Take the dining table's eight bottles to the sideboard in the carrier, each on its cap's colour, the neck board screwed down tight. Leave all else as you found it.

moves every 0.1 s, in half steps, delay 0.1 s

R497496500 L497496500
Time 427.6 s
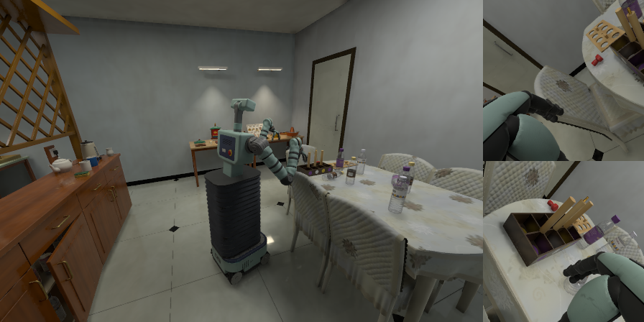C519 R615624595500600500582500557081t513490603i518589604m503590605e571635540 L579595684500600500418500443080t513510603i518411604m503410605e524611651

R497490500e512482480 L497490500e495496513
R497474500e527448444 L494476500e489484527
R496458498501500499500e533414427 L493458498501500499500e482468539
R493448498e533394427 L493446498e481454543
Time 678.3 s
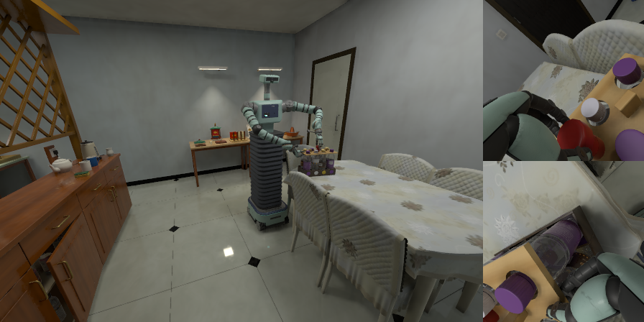C519 R635620644595500532500600500002t512531605i517545606m502546605e531565656 L670606648501600500495500600031t521481604i520436605m503440605e695532735

hold
L491498503t491467486
Lt500470488
Lt516473488i497522493m500515494
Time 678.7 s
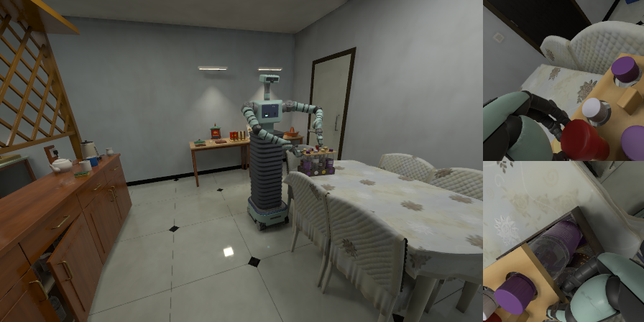C519 R635620644595500532500600500002t512531605i517545606m502546605e531565656 L671606648501600500497500600001t500462597i520446604m505451601e695532735

Lt514486495i498514496m500511497
Lm499513496
Lt510487494i499509497m498515494
Lt509485492i498509497m498517492
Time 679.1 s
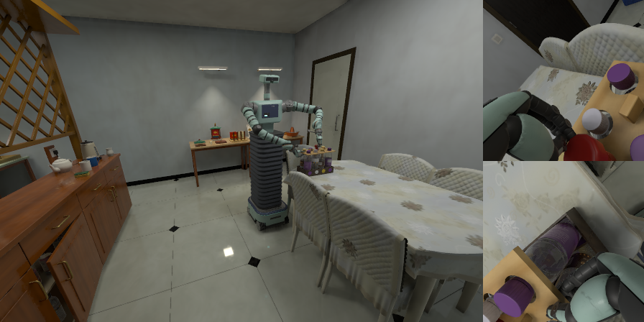C519 R636620644595500533500600500002t512531605i517545606m502546604e532564656 L670606648500600500498500600000t507455596i518459601m504450604e695532735

Lt509485491m501518491
Lt505489493i498510496m502512494
Lt505488493i500511495
Rt504528487 Lt500515509i502490503m501496504
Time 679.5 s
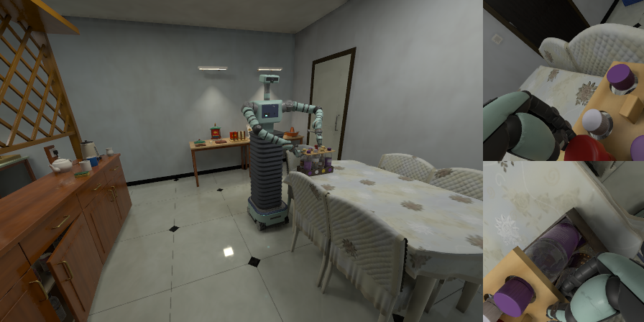C519 R636620644595500533500600500002t512531605i517545606m502546604e532564656 L670606648500600500498500600000t513450595i519460602m504459601e695532735

Lt499514509m501498504
Lt499513508i502490503
Lt499513505i501496502m501498500
Li501498502m500499500
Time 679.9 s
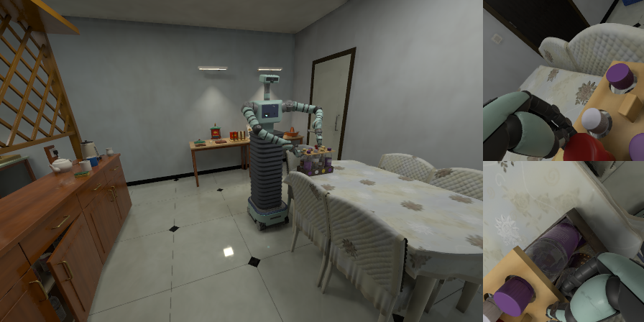C519 R636620644595500533500600500002t512531605i517545606m502546604e532564656 L670606649500600500498500600000t513451599i520455604m505457605e695532735

Li501498502
L496488501t498512504
L497472503t499507503i500500501m500501500
L496460504500496500500t499508503i500499500m500499500
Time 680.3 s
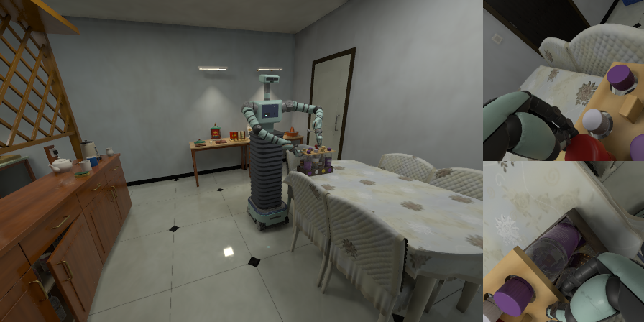C519 R636620644595500533500600500002t512531605i517545606m502546604e532565657 L670603649500600500498500600000t513453598i520456605m504459604e695530735

L494458508500490500500t499520506i502490501m501488502
L493464515500484500500t499535507i502478502m501478503
L491476522500476500500t499540507i500474502m501474503
L490488524500474500500t500528503i499480500m501478500
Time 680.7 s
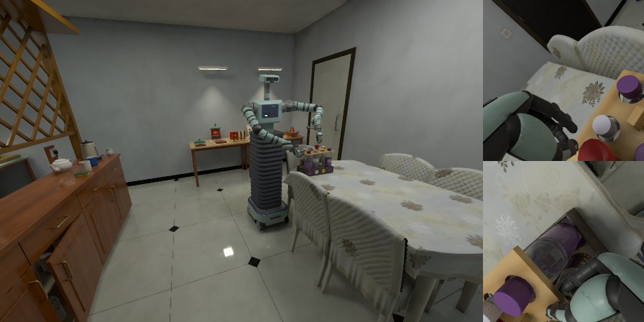C519 R636620644595500533500600500002t512531605i517545606m502546604e532565657 L669597651500600500489500599017t513473604i522442607m505444606e696527737

L491492520500478500500t500514500i498490499
L493494513500486500500i499496499
L494496506500494500500
hold
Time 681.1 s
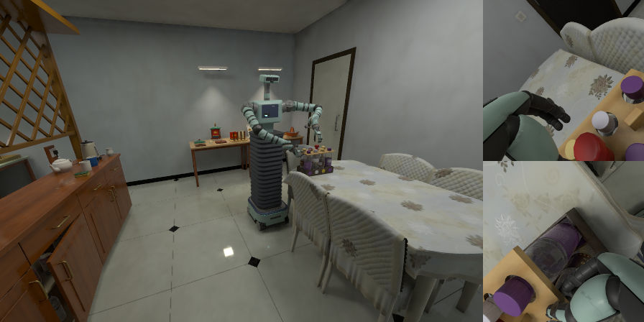C519 R636620644595500533500600500002t512531605i517545606m502546604e532565657 L668596654500600500475500597052t512493605i520428606m506428605e696528739

hold
L499508501
L499520501500498500500
L499528501
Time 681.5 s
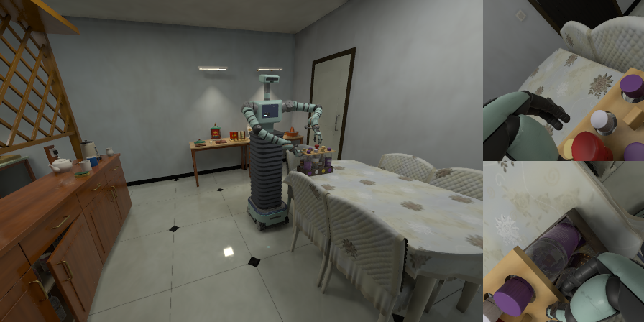C519 R636620644595500533500600500002t512531605i517545606m502546604e532565657 L668599654500600500474500596053t512494605i520428606m506427605e696530738

L497532500
L499528501500498497500
L499520501
L496510501
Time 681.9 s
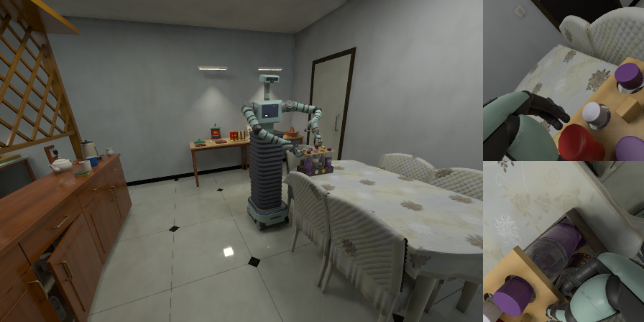C519 R636620644595500533500600500002t512531605i517545606m502546604e532565657 L669605654500600500473500596053t512494605i520428606m506427605e695533738

L496500501500500500500
L497496503
Lt500496500i500502500m500503500
Lt500494500i500504500m500505500
Lm500505500
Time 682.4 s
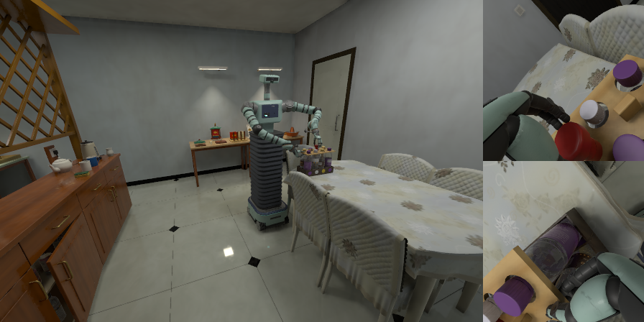C519 R636620644595500533500600500002t512531605i517545606m502546604e532565657 L669606654500600501473500596052t512493605i520428606m506428605e695535738

Lt500495500i500504500m500505500
Lt500496500i500505500m500505500
Lt500496500i500505500m500505500
Lt500496500i500505500m500505500
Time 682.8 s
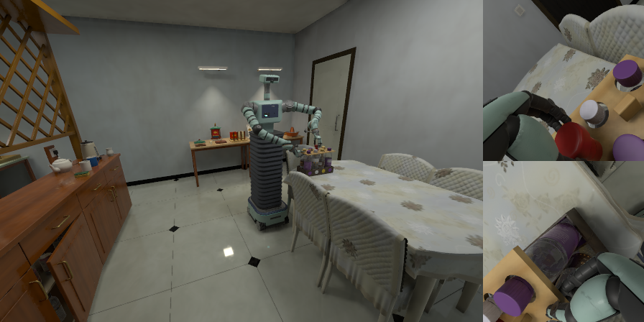C519 R636620644595500533500600500002t512531605i517545606m502546604e532565657 L669606654500600501473500596040t513487605i520433606m506434605e695535738

Lt500496500i500506500m500501500
Lt501494499i499504499m500504499
Lt502477494i498512497m499512496
Lt504463485i498519494m499519492
Lt505459481i498522493m499521491
Lt505459481i497523493m499522491
hold
